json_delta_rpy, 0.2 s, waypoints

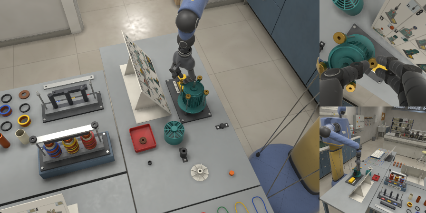R 676 -393 200, -1 0 -100, 59 -81 0, 12, tips 0 -18 176, 15 16 178, -15 17 178. Base. Camera 1033 484 1357, -15 -54 -83, -96 27 0

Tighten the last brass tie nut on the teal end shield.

{"arm": {"position": {"x": 0.1, "y": 0.2, "z": 0.1}, "rotation": {"roll": 0.0, "pitch": 0.0, "yaw": -0.5}, "grip": 0.02, "thumb": {"thumb_x": 0.0, "thumb_y": 4.0, "thumb_z": 1.0}, "index": {"index_x": 0.0, "index_y": -5.6, "index_z": 0.0}, "middle": {"middle_x": 0.0, "middle_y": -4.0, "middle_z": 1.0}}}
